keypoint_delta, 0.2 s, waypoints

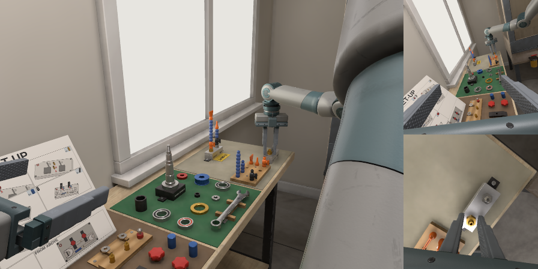R 285 479 1209, 1 100 0, 100 -1 -7, 29. L -208 196 388, 25 22 94, 94 19 -29, 128. Base. Camera 525, 0 31 95, 100 1 0

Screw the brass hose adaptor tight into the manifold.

R500500500504500472492501526 L500500500499500499499500499 B500500500
